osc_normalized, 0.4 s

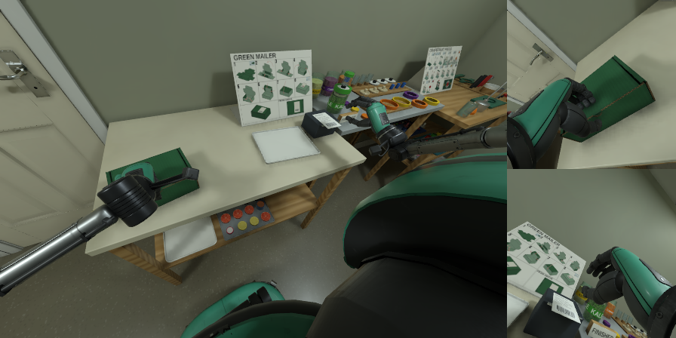R 444 -669 169, 90 -8 -43, 43 -4 90, 27, tips 15 27 125, 21 67 126, 4 69 125, -13 68 121, -27 70 109. L 485 38 78, 24 2 -97, -97 -6 -24, 34, tips 15 -22 124, 21 -72 125, 4 -71 125, -12 -72 122, -27 -74 109. Base. Head -30 42. Camera 129 -42 485, 55 -37 -75, -50 -87 7

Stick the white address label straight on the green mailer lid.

[-0.007, -0.023, 0.000, 0.004, -0.005, -0.011, 0.46, 0.000, -0.024, 0.007, 0.000, 0.002, 0.007, 0.000, -0.016, 0.006, 0.000, 0.000, 0.000, 0.000, 0.000, 0.000, 0.000, 0.000, 0.000, 0.000, 0.000, 0.000, 0.28, 0.000, 0.000, 0.000, 0.000, 0.000, 0.000, 0.000, 0.000, 0.000, 0.000, 0.000, 0.000, 0.000, 0.000, 0.000, 0.000, 0.000, 0.000, 0.000, 0.000]
